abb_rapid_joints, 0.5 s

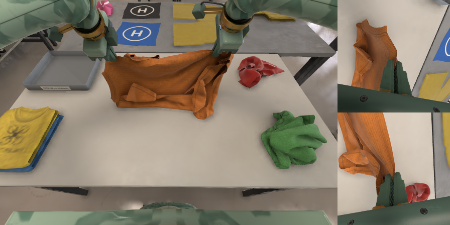R joints 105 36 -88 101 105 -102 7, 580 -152 234, 41 0 -91, 91 0 41, 4. L joints 96 41 -78 105 103 -109 8, 570 181 223, 42 0 -91, 91 0 42, 3. Torso joints 290. Base. Head 0 56. Camera 157 0 513, 56 0 -83, 0 -100 0
T_ROB_R: MoveAbsJ [105.2,35.8,-87.6,100.6,105.5,-101.6,6.6], vmax, fine, tool0;
T_ROB_R: g_MoveTo 4.0;
T_ROB_L: MoveAbsJ [95.9,40.7,-77.6,105.4,102.8,-108.8,7.7], vmax, fine, tool0;
T_ROB_L: g_MoveTo 3.3;
Set_torso [289.7];
Set_base [0.0,0.0,0.0];
Set_head [-0.1,56.0];

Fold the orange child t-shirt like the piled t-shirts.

T_ROB_R: MoveAbsJ [109.6,34.3,-84.8,98.7,101.5,-102.1,5.9], vmax, fine, tool0;
T_ROB_R: g_MoveTo 1.2;
T_ROB_L: MoveAbsJ [99.4,40.0,-74.2,102.6,98.2,-107.9,4.0], vmax, fine, tool0;
T_ROB_L: g_MoveTo 0.5;
Set_head [-0.1,56.1];
